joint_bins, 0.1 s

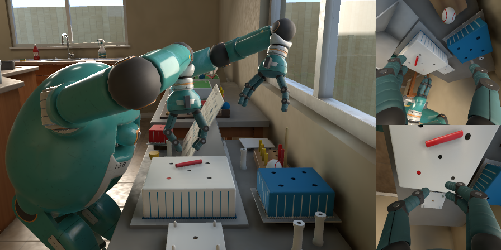R joints 127 63 -66 130 106 -100 67, 383 -117 190, 12 -10 -99, 87 49 5, 30, tips 0 -26 145, 12 21 146, -12 21 146. L joints 130 55 -73 69 -54 97 21, 561 80 271, -20 -38 -90, 88 -47 0, 126, tips 0 72 145, 12 -71 147, -12 -71 147. Torso joints 339. Base. Camera 623 -939 474, -27 93 -26, 96 28 -2

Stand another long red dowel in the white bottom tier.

129 123 125 124 128 130 150 46 128 128 128 128 128 128 128 128 128 128 128 128 128 128 128 128 255 128 128 128 128 128 128 128 128 128 128 128 128 128
